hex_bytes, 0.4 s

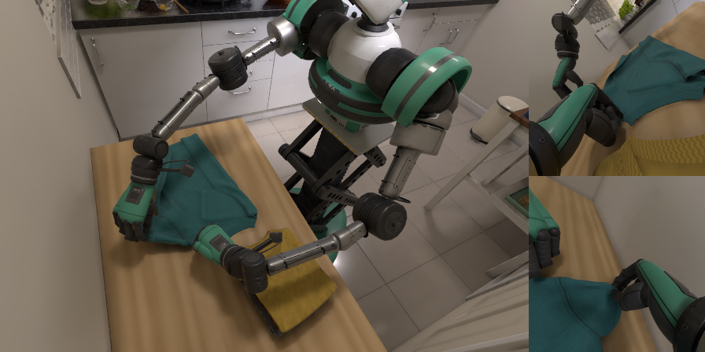R -234 650 331, -2 99 -15, -25 -15 -96, 0, tips 16 45 121, 20 59 125, 4 58 125, -12 52 122, -27 55 110. L -73 692 331, -28 93 25, 67 37 -64, 0, tips 21 -45 80, 17 -48 124, 6 -44 75, -10 -40 66, -22 -39 59. Base. Camera 1485, 8 76 64, 99 -11 0

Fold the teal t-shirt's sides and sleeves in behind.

82F7DE74283980D805FFF800800800800800800800800800800800800800800800800802804800800800FFF800800800800800800800800800800800800800800800800800800
